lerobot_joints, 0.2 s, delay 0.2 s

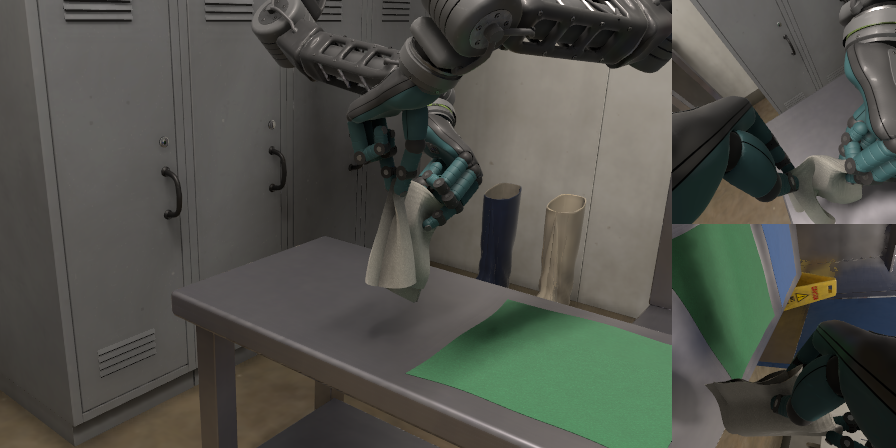R joints 45 -10 -88 69 -4 -44 1, 479 272 589, 73 -4 -68, 5 100 0, 0, tips 15 38 123, 16 54 124, 6 44 65, -10 41 57. L joints 39 38 -33 75 85 -90 -74, 539 261 646, -8 0 -100, 4 100 0, 0, tips 15 -34 125, 17 -48 125, 6 -45 63, -10 -43 56. Torso joints 145. Camera 1155 685 831, -74 -60 -30, -64 77 2
{"right_j1.pos": 44.8, "right_j2.pos": -9.6, "right_j3.pos": -88.0, "right_j4.pos": 69.0, "right_j5.pos": -3.6, "right_j6.pos": -43.5, "right_j7.pos": 1.2, "right_grip.pos": 0, "right_thumb_x.pos": 15.5, "right_thumb_y.pos": 37.9, "right_thumb_z.pos": 123.4, "right_index_x.pos": 16.5, "right_index_y.pos": 53.9, "right_index_z.pos": 124.3, "right_middle_x.pos": 6.4, "right_middle_y.pos": 44.1, "right_middle_z.pos": 65.3, "right_ring_x.pos": -9.9, "right_ring_y.pos": 41.3, "right_ring_z.pos": 57.5, "left_j1.pos": 39.0, "left_j2.pos": 37.7, "left_j3.pos": -33.3, "left_j4.pos": 74.7, "left_j5.pos": 85.3, "left_j6.pos": -90.2, "left_j7.pos": -73.6, "left_grip.pos": 0, "left_thumb_x.pos": 15.0, "left_thumb_y.pos": -34.0, "left_thumb_z.pos": 124.9, "left_index_x.pos": 17.1, "left_index_y.pos": -48.5, "left_index_z.pos": 124.7, "left_middle_x.pos": 6.3, "left_middle_y.pos": -44.9, "left_middle_z.pos": 62.7, "left_ring_x.pos": -10.0, "left_ring_y.pos": -42.9, "left_ring_z.pos": 55.7, "t1.pos": 144.7}

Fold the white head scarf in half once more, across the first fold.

{"right_j1.pos": 51.1, "right_j2.pos": -10.3, "right_j3.pos": -86.6, "right_j4.pos": 66.0, "right_j5.pos": 26.3, "right_j6.pos": -42.6, "right_j7.pos": -8.3, "right_grip.pos": 0, "right_thumb_x.pos": 15.4, "right_thumb_y.pos": 39.6, "right_thumb_z.pos": 123.4, "right_index_x.pos": 16.5, "right_index_y.pos": 52.7, "right_index_z.pos": 124.4, "right_middle_x.pos": 6.5, "right_middle_y.pos": 44.3, "right_middle_z.pos": 65.6, "right_ring_x.pos": -9.9, "right_ring_y.pos": 42.4, "right_ring_z.pos": 58.3, "left_j1.pos": 39.1, "left_j2.pos": 36.3, "left_j3.pos": -34.0, "left_j4.pos": 70.9, "left_j5.pos": 84.4, "left_j6.pos": -89.0, "left_j7.pos": -76.6, "left_grip.pos": 0, "left_thumb_x.pos": 17.3, "left_thumb_y.pos": -54.9, "left_thumb_z.pos": 117.8, "left_index_x.pos": 20.3, "left_index_y.pos": -31.1, "left_index_z.pos": 116.9, "left_middle_x.pos": 6.3, "left_middle_y.pos": -44.4, "left_middle_z.pos": 63.0, "left_ring_x.pos": -10.0, "left_ring_y.pos": -42.0, "left_ring_z.pos": 56.4, "t1.pos": 145.5}
